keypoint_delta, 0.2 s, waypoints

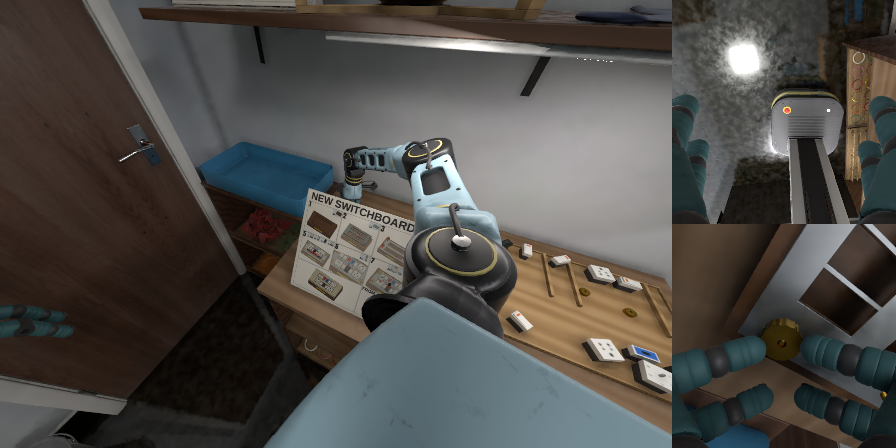R 48 583 638, -9 100 -1, 13 0 -99, 19, tips 18 -18 107, 19 17 107, -19 14 107, -19 -15 107. L -465 355 76, 0 100 0, 58 0 81, 112, tips 19 66 131, 19 -66 131, -19 -66 131, -19 66 131. Base. Head -54 46. Camera 625, 0 72 70, 100 0 0

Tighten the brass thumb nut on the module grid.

R500505500497501512502501487t500491502i500506501m500508501r500492501 L500500500 B500500500 E501500
